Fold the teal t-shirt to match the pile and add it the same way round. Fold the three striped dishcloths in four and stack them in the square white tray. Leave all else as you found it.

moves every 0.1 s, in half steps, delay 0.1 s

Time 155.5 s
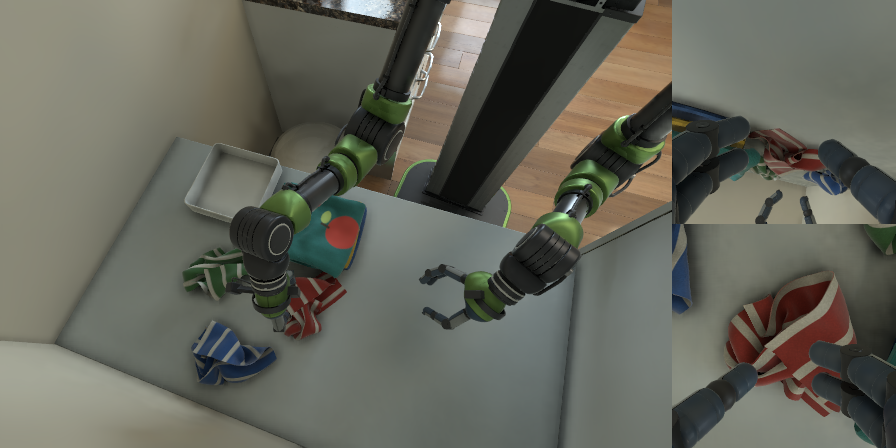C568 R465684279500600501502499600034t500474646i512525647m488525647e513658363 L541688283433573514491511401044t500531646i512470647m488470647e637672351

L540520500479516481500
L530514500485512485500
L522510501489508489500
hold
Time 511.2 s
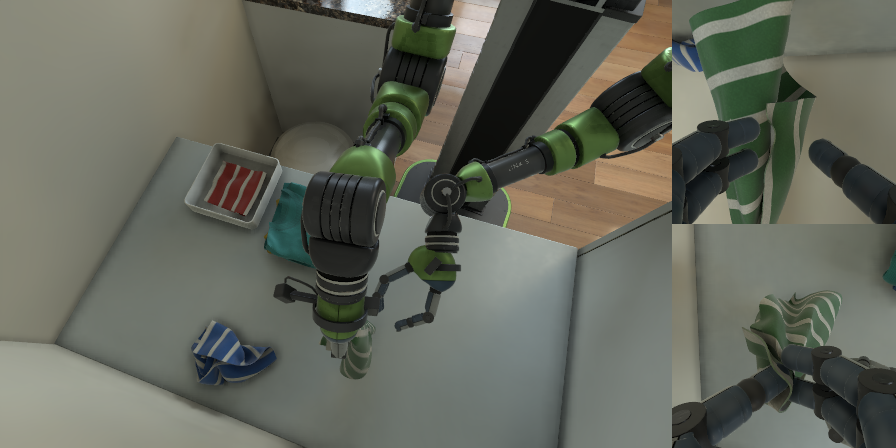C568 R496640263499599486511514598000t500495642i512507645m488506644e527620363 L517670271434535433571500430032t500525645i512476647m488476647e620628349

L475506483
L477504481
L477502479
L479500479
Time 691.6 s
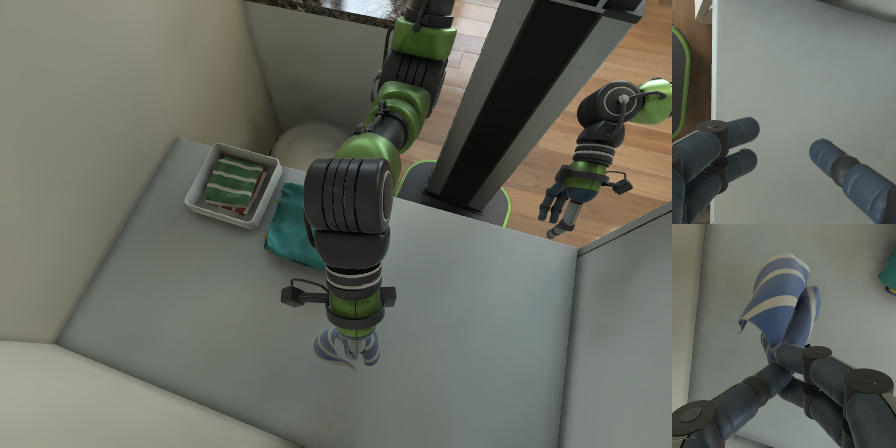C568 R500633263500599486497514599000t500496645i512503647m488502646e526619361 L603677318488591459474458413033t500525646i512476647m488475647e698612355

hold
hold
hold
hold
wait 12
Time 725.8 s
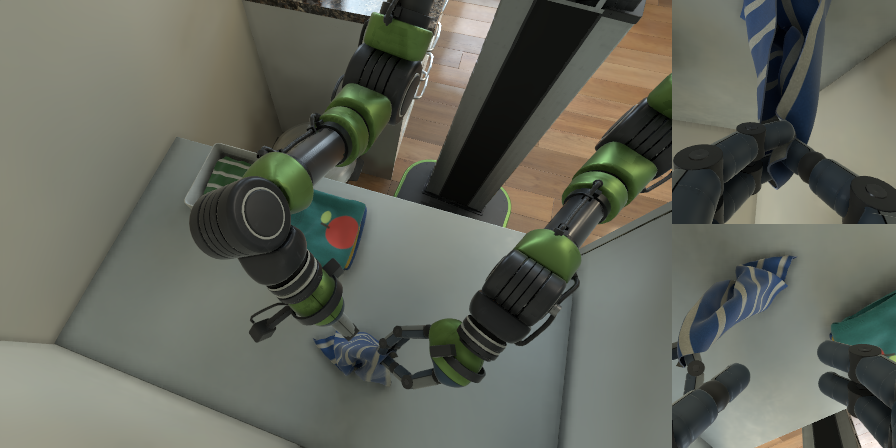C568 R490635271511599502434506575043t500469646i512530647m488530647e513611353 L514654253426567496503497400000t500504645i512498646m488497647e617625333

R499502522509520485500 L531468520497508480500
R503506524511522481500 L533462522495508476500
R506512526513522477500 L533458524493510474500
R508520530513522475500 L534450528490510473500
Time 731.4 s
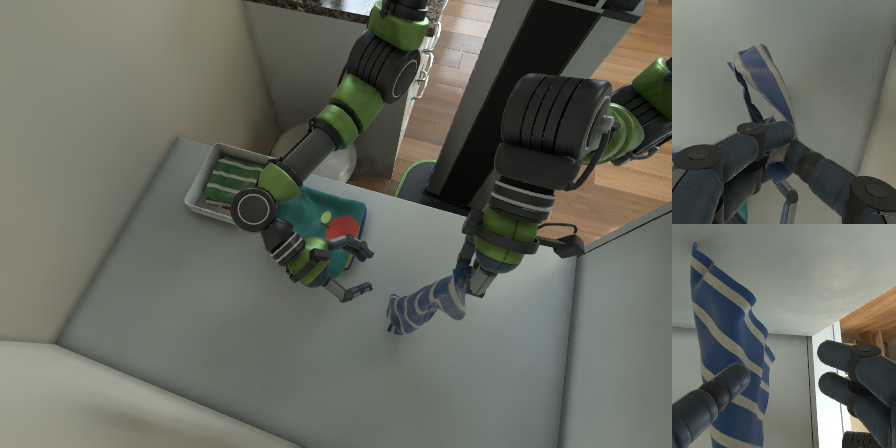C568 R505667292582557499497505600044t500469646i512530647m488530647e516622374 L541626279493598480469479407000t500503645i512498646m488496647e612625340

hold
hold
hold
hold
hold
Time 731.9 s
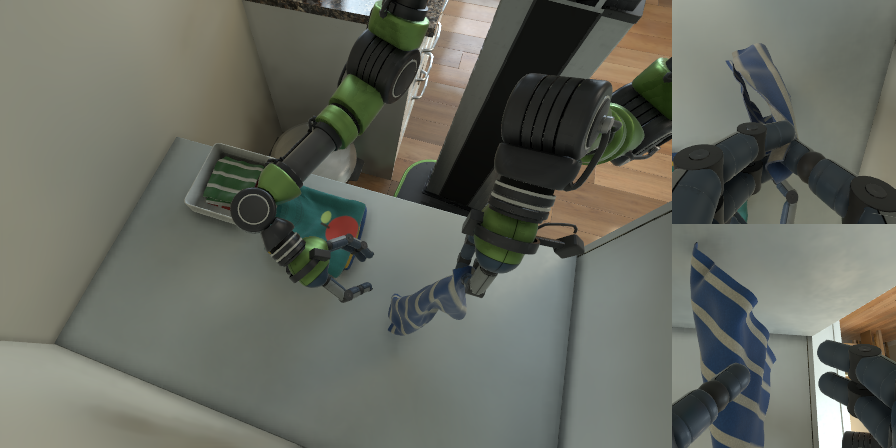C568 R505667292582557499497505600044t500469646i512530647m488530647e516622374 L541626279493598480469479407000t500503645i512498646m488496647e612625340

hold
hold
hold
L504498500500498502500
L506496500500496504500
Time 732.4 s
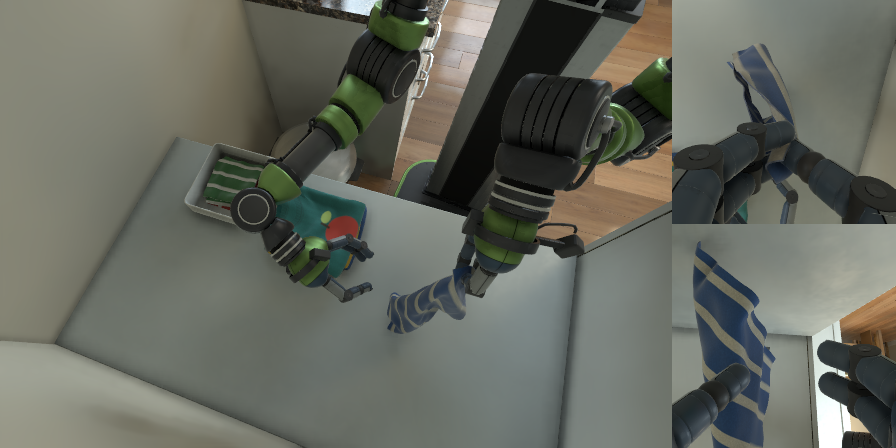C568 R505667292582557499497505600044t500469646i512530647m488530647e516622374 L541626279493598480469479407000t500503645i512498646m488496647e612625340

L508492498502494508500
L508486498505492512500
L508482496507490518500
L510478495509488521500
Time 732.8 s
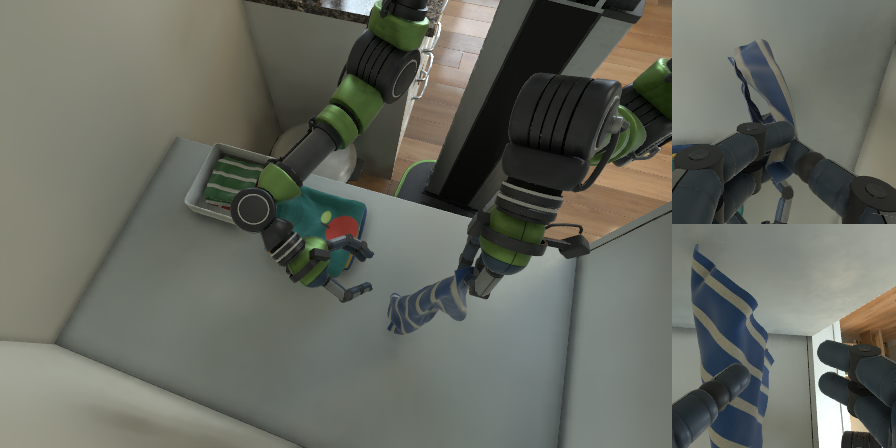C568 R505667292582557499497505600044t500469646i512530647m488530647e516622374 L541625278490598482473479406000t500503645i512498646m488496647e613625340

L510478495509486523500
L512478495509484525500
L510480495511484525500
L512482495512484527500
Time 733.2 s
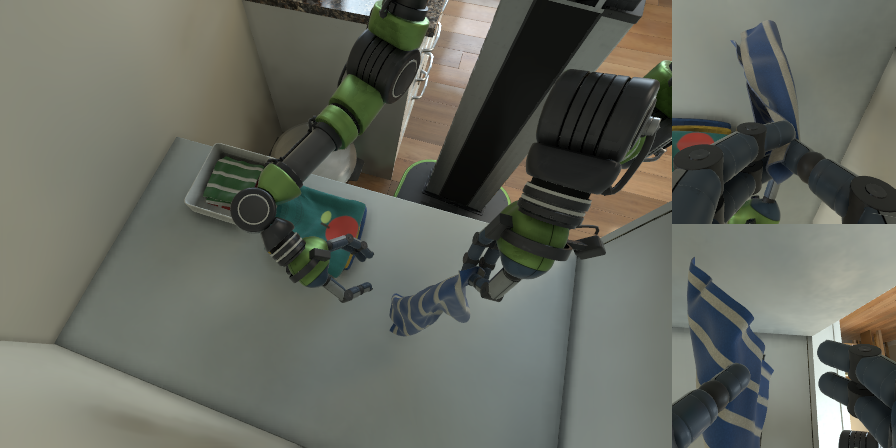C568 R505667292582557499497505600044t500469646i512530647m488530647e516622374 L542621278479597485482481403000t500503645i512498646m488497647e614625339

L510486495510482527500
L510490497509482525500
L510494499505478524500t500472481
L510496499503476522500
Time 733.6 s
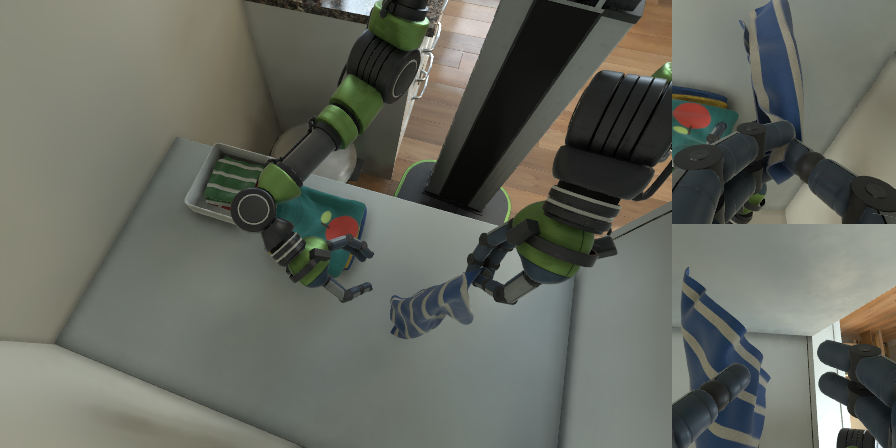C568 R505667292582557499497505600044t500469646i512530647m488530647e516622374 L543619277467594488494485401000t500503645i512498646m488497647e616626339

L510498501501474520500
L508498502499474520500
L508498502499474520500
L508498502499474520500
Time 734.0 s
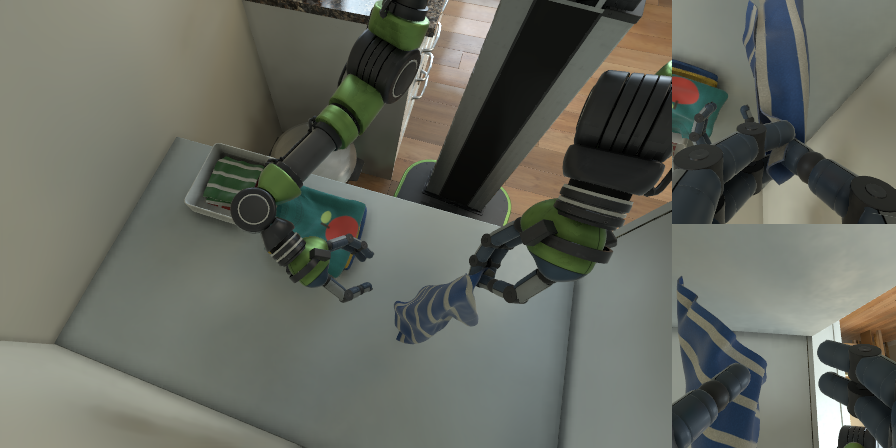C568 R505667292582557499497505600044t500469646i512530647m488530647e516622374 L544619277458589484509486401000t500503645i512498646m488497647e619627341

L508498502501474520500
L508498502501474520500
L508500502501472520500
L506498502501472520500
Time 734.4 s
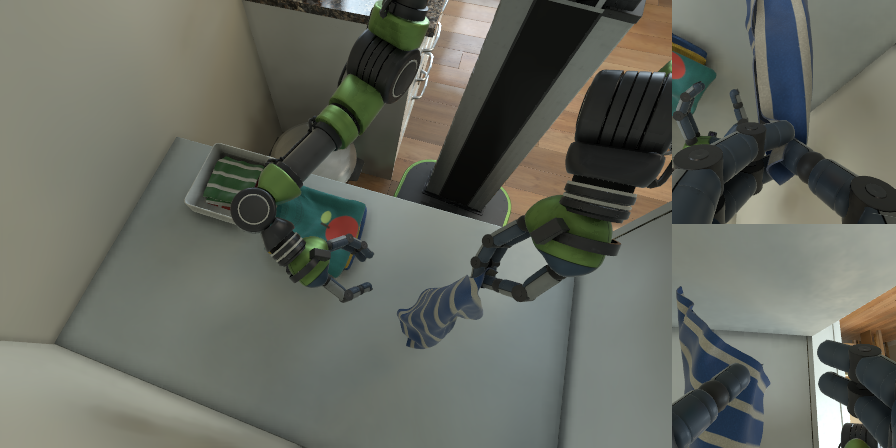C568 R505667292582557499497505600044t500469646i512530647m488530647e516622374 L544619276452585478524488404000t500503645i512498646m488498647e623628343

L506500502499472518500
L506500502499474518500
L506500502499474518500
L506498502501474520500
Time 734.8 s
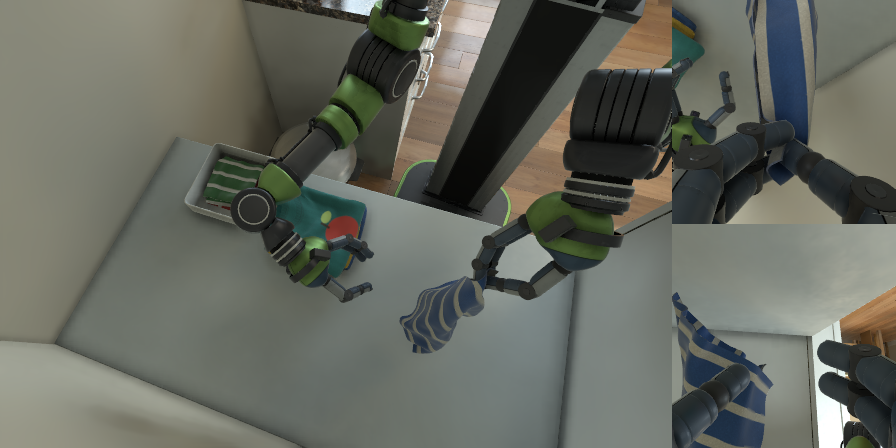C568 R505667292582557499497505600044t500469646i512530647m488530647e516622374 L545619276448580470539491408000t500503645i512498646m488498647e625629345

L506498502501472520500
L506500502501474520500
L504500502499476516500
L504500502499480514500
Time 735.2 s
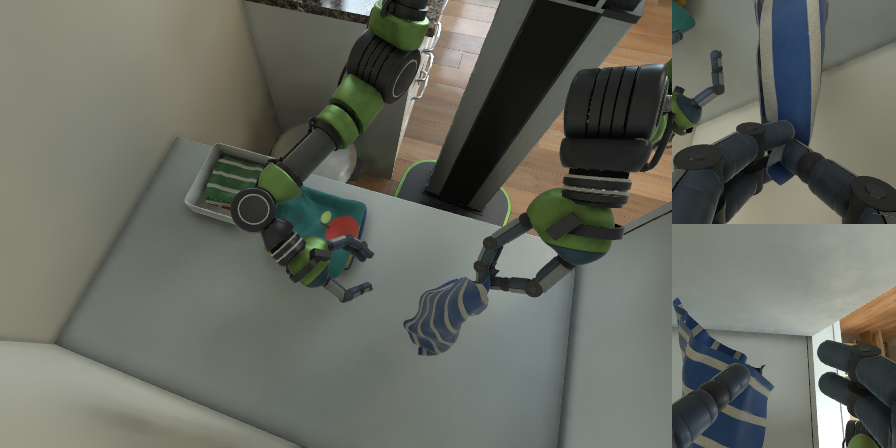C568 R505667292582557499497505600044t500469646i512530647m488530647e516622374 L545619276444574463552497415000t500503645i512498646m488498647e627629347

L502500502501484510500
L504500502500490508500
hold
hold
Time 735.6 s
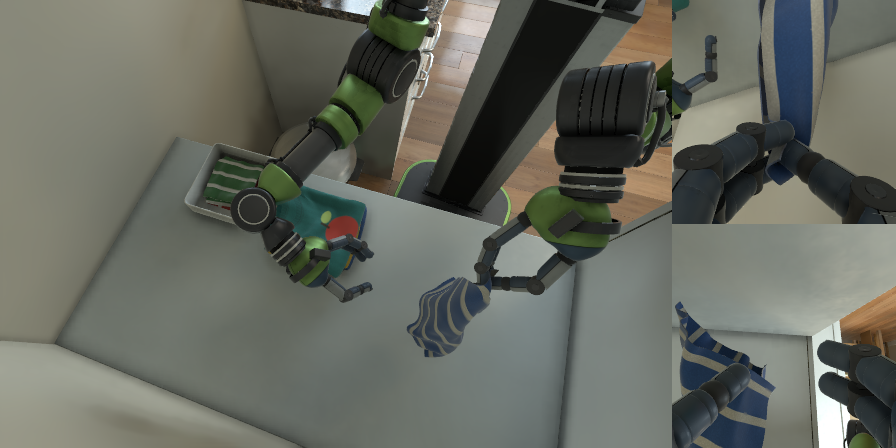C568 R505667292582557499497505600044t500469646i512530647m488530647e516622374 L545619276444571458559499419000t500503644i512498646m488498647e628629348

L502498502500498502500
hold
hold
hold
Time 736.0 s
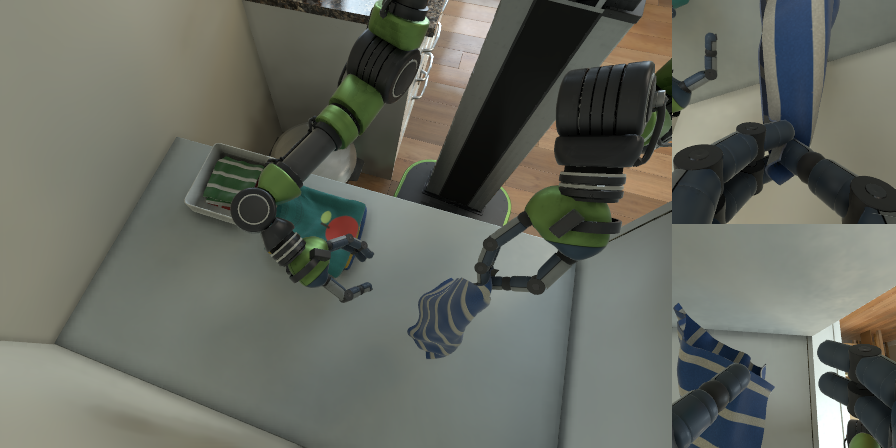C568 R505667292582557499497505600044t500469646i512530647m488530647e516622374 L546619276443571458560500420000t500503644i512498646m488498647e628630348

hold
hold
hold
hold
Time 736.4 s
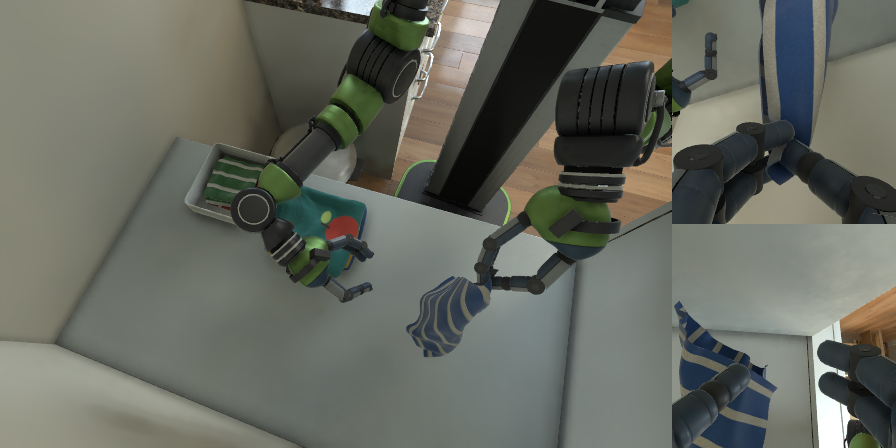C568 R505667292582557499497505600044t500469646i512530647m488530647e516622374 L545619276443571458560500420000t500503644i512498646m488498647e628629348

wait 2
R504498502498502500500 L502500502500498500500
R506498504498504498500 L502500500500496502500
R510500507498510498500 L502502498500490502500
R515500509496514496500 L504504496500484504500
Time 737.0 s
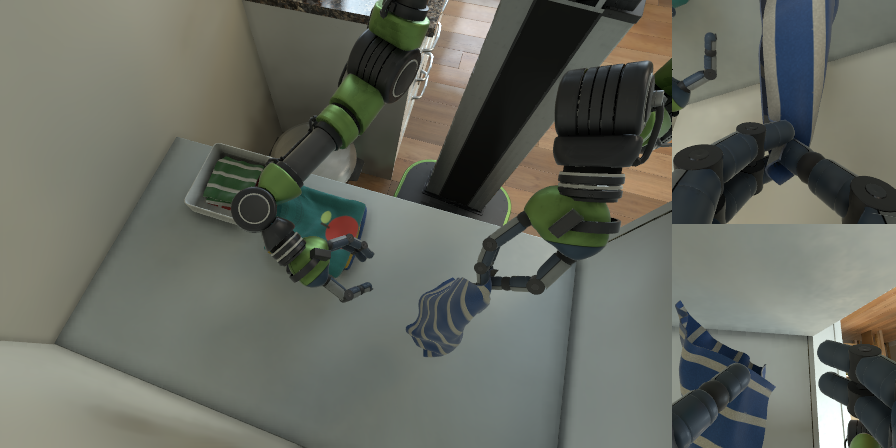C568 R505667292582557499498506600044t500469646i512530647m488530647e516622374 L545619276444571457560500420000t500503644i512498646m488498647e628629348

R519500511494520496500 L504506496500480504500
R523500513492522494500 L504510494500476506500
R525502513492526494500 L504510492502472506500
R527502512492526494500 L504510492502472506500
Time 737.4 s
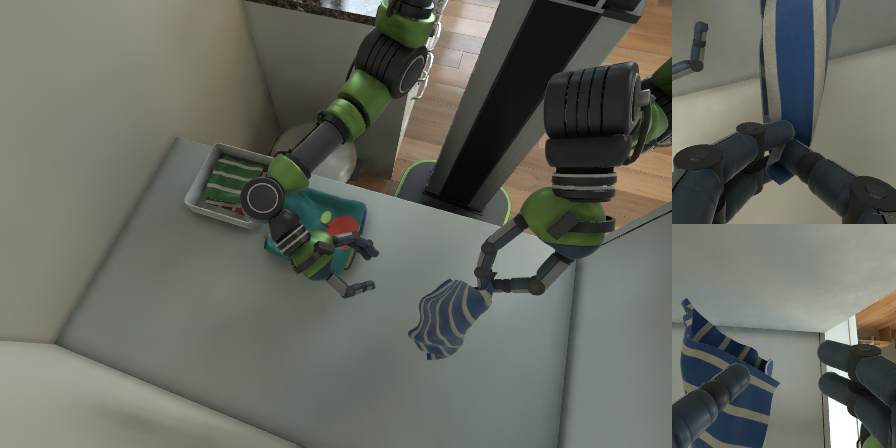C568 R507667293582556490507508599044t500469646i512530647m488530647e520625379 L546620275446570453567502426000t500503644i512498646m488498647e627629348

R527502512494526494500 L504510492502470506500
R527500512494526494500 L504512492502470506500
R527500510492526494500 L504512492500470506500
R527500510490528495500 L503512490500472506500
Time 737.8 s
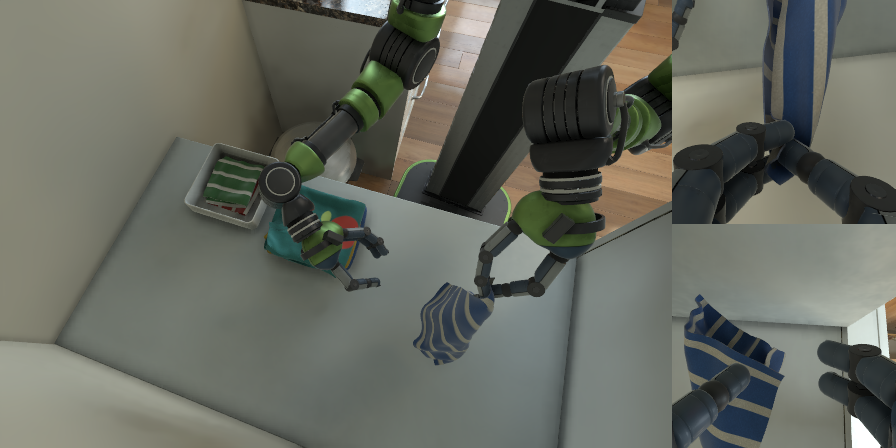C568 R511667294582553476521512597044t500469646i512530647m488530647e527628387 L546622273452569445578505437000t500503644i512498646m488498647e624629347

R529502508490528495500 L503512490500472506500
R531502508488528497500 L501512490500474506500
R533502508488528497500 L501512490500474506500
R533502508486528499500 L501512490500474506500
